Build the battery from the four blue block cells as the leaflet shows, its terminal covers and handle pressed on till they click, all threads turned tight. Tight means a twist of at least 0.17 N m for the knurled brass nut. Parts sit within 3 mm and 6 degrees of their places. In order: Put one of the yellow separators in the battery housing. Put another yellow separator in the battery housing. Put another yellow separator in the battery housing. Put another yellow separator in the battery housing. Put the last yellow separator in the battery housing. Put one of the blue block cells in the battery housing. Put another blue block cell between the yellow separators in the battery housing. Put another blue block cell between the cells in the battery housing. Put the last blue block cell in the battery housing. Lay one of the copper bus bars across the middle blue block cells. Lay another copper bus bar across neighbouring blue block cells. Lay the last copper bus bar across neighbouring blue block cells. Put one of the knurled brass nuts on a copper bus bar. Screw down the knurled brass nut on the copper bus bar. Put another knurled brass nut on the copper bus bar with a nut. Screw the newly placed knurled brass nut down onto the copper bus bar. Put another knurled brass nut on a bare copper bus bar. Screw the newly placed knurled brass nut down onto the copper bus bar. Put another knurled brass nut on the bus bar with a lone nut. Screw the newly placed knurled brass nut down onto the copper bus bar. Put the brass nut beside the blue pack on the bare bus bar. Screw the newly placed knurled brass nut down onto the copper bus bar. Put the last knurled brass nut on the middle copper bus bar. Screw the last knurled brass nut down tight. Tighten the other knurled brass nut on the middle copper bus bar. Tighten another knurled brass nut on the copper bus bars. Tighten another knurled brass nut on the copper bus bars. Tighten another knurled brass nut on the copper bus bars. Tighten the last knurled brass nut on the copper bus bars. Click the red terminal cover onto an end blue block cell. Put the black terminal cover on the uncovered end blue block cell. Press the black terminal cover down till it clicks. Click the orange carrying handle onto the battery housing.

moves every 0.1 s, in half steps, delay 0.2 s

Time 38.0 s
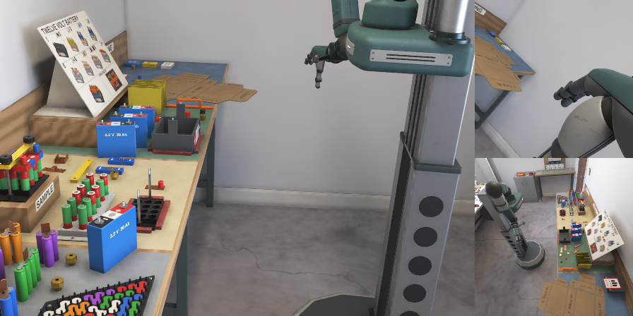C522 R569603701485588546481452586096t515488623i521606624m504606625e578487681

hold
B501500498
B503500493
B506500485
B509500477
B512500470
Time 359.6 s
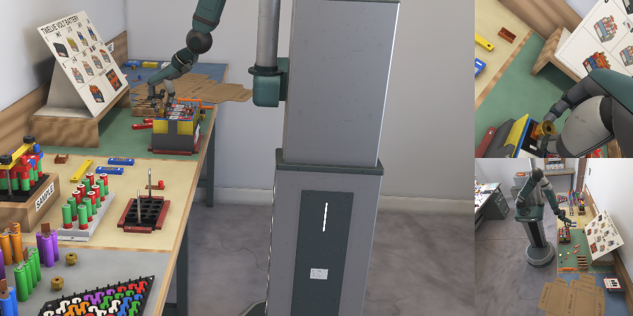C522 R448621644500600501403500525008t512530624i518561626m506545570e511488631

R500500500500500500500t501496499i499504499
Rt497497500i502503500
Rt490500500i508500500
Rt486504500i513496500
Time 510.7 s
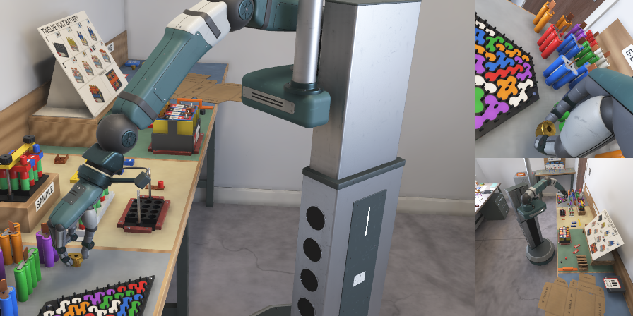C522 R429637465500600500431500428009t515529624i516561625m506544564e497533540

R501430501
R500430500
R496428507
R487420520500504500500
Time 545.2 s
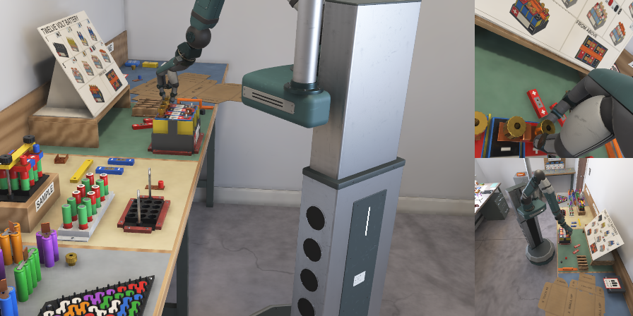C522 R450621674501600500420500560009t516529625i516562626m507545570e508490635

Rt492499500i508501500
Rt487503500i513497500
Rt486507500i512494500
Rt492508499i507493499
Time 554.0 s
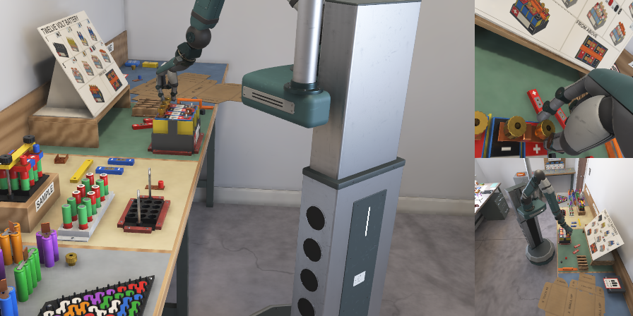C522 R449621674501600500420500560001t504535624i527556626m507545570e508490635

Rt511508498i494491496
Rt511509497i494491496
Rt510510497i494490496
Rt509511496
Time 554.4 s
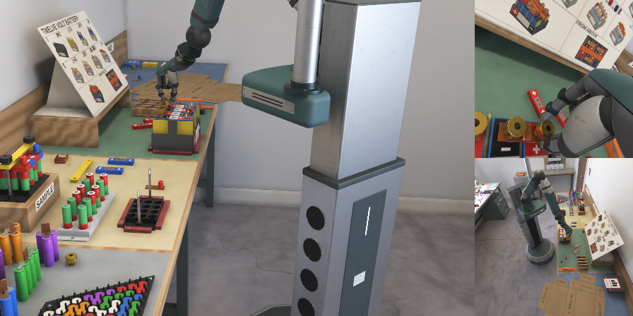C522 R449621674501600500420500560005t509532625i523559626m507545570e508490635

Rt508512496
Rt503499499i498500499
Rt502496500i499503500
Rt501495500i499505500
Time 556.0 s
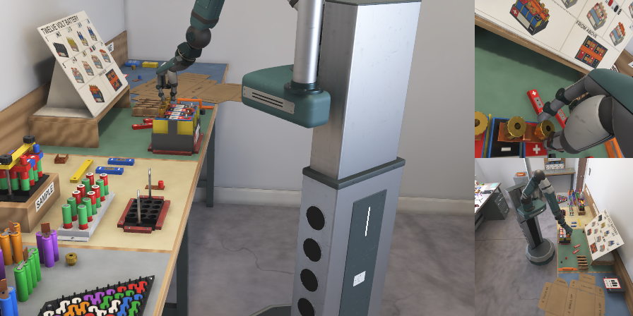C522 R449621674500600500420500560000t505535625i527556626m507545570e508490635

Rt511508497
Rt511509497i495491496
Rt511510497i496490496
Ri496489496
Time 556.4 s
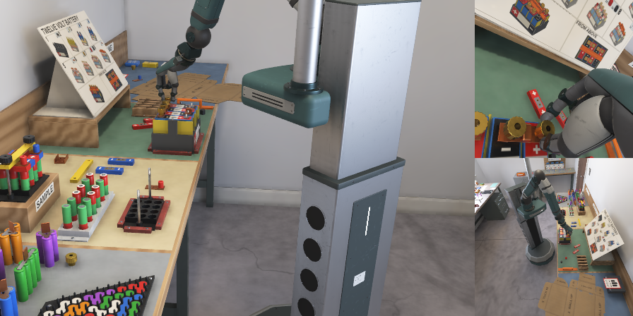C522 R449621674500600500420500560005t509532624i522559626m507545570e508490635

Rt508512496
Rt504498500i498502500
Rt502495500i499505500
Rt500495500i501505500
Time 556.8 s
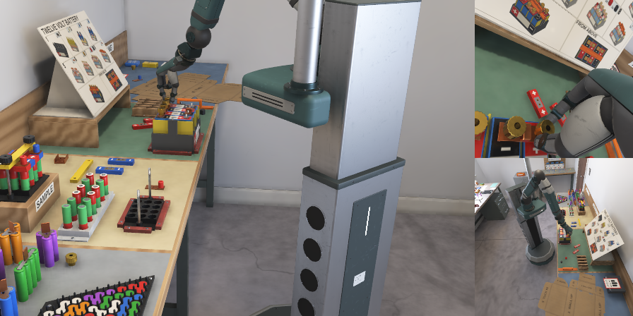C522 R450621674501600500420500560008t516530625i516560626m507545570e508490635

Rt494497500i506502500
Rt488502500i511498500
Rt485506500i513494500
Rt489508499i509493499
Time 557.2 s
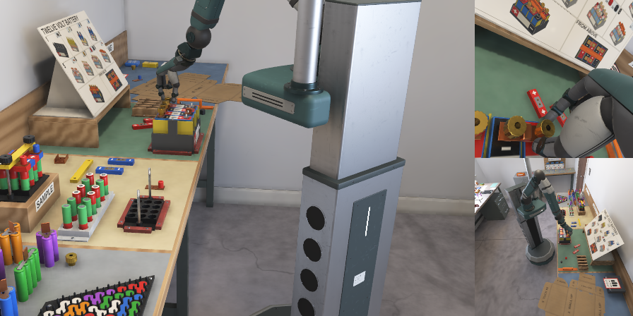C522 R450621674501600500420500560015t513525625i519565626m507545570e508490635

Rt498509499i502492499
Rt506511499i496490498
Rt509511499i493488497
Rt510506500i495491497
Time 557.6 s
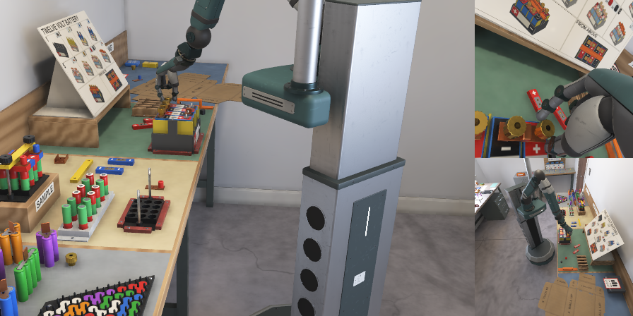C522 R450621674501600500420500560002t502534624i529557625m507545570e508490635

Ri495492497
Rt510506498i495492496
Rt510507498i494492496
Rt511507498i494492496
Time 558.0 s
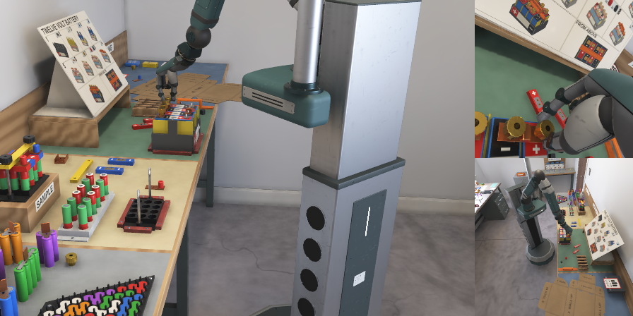C522 R449621674500600500420500560001t505535625i527556626m507545570e508490635

Rt511508497i494491496
Rt511510497i495490496
Rt510511496i496489496
Rt509512496
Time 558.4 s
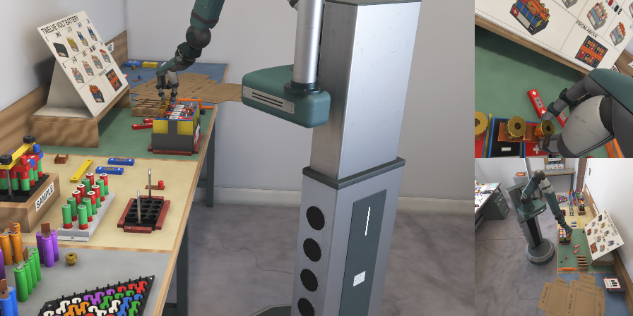C522 R449621674501600500420500560006t510531625i520560626m507545570e508490635

Rt504499500i498501500
Rt502496500i499504500
Rt501495500i499504500
Rt497497500i503503500
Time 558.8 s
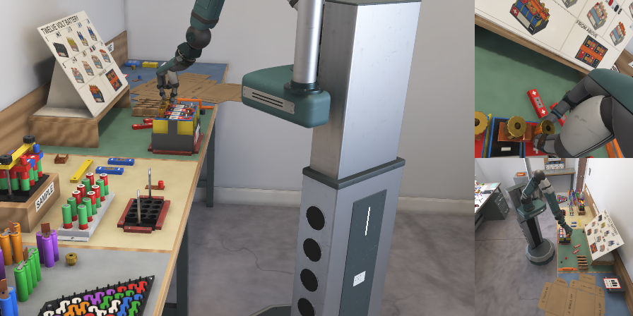C522 R450621674501600500420500560010t516529625i516562626m507545570e508490635

Rt490500500i509500500
Rt486505500i513496500
Rt487507500i512493500
Rt494508500i505492499
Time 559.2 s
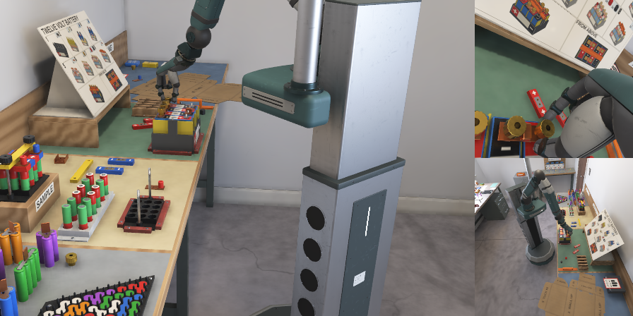C522 R450621674501600500420500560014t510526625i522564626m507545570e508490635

Rt503510499i498490498
Rt509512499i494489497
Rt511507499i494491497
hold
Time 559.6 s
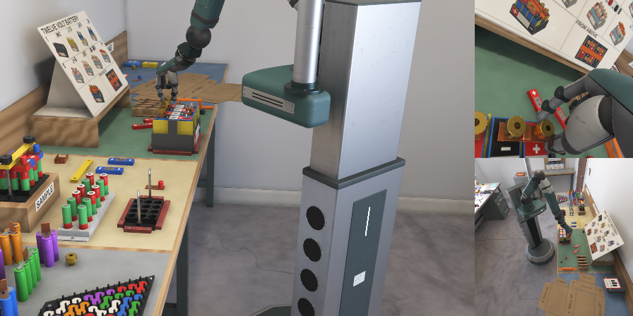C522 R450621674501600500420500560000t503535625i529556625m507545570e508490635

Ri494492497
Rt509507498i494492496
Rt510507498i494492496
Rt511508497i494491496
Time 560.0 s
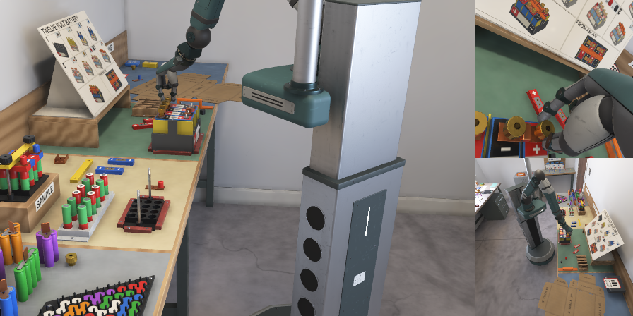C522 R449621674501600500420500560002t505534625i526557626m507545570e508490635

Rt511509497
Rt511511497i496490496
hold
Rt505500500i497500500
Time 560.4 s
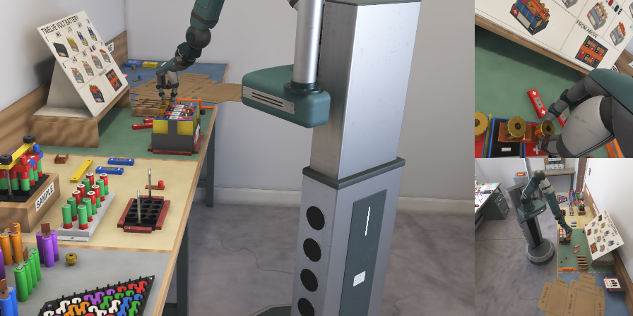C522 R449621674501600500420500560007t511530625i519560626m507545570e507490635

Rt502497500i498502500
Rt502495499i499504499
Rt499496499i501503499
Rt493499500i507502500
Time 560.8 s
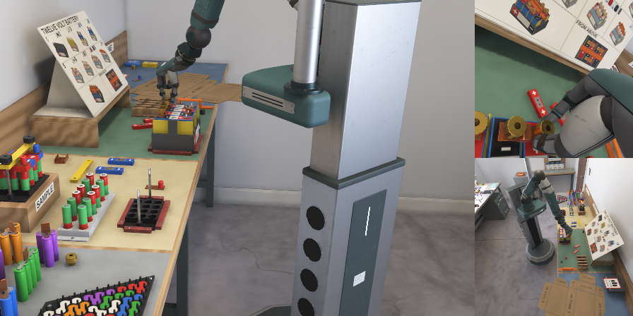C522 R450621674501600500420500560011t516528625i515562626m507545570e508490635

Rt487503500i512498500
Rt486507500i513494500
Rt491508500i508493500
Rt500509500i501491499
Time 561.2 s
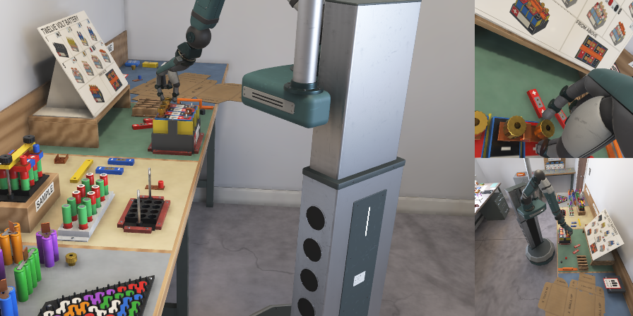C522 R450621674501600500420500560012t507527624i525563625m507545570e508490635

Rt507511499i495489497
Rt509511498i493488496
Rt509506499i494491497
Rt509506499i494492497
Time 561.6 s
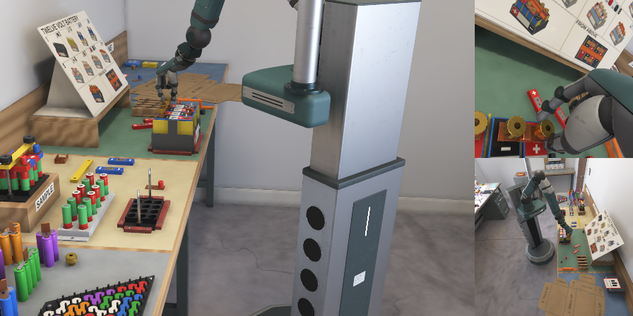C522 R450621674501600500420500560000t504536624i529555625m507545570e508490635

Rt510506499
Rt510507498i494492496
Rt511508497
Rt511509497i494491496
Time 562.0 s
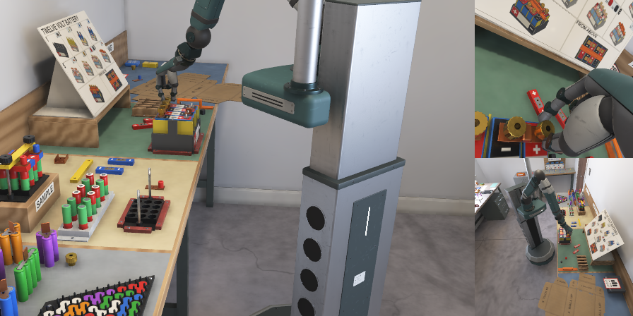C522 R449621674500600500420500560002t506533625i525557626m507545570e508490635

Rt511510497i495490496
Rt510511497
Rt509512496
Rt504499500i498502500
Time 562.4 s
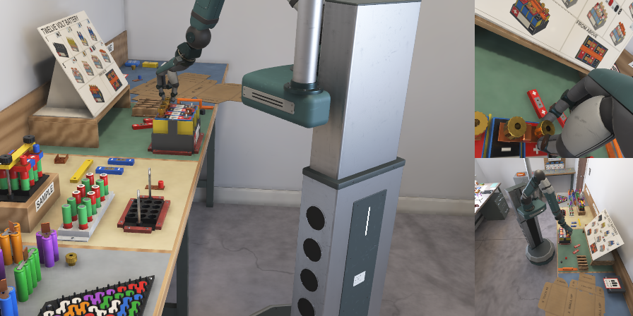C522 R449621674501600500420500560007t512530625i518560625m507545570e507490635

Rt503496500i498505500
Rt501495500i499505500
Rt495497500i504502500
Rt489501500i510499500
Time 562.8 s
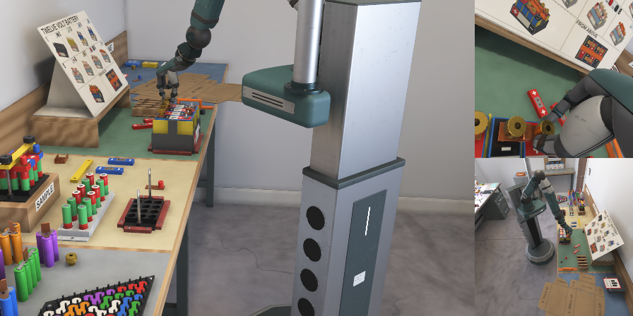C522 R450621674501600500420500560012t517528625i515563625m507545570e508490635

Rt486505500i514495500
Rt488507500i511493500
Rt496508499i504492499
Rt504510499i496490498
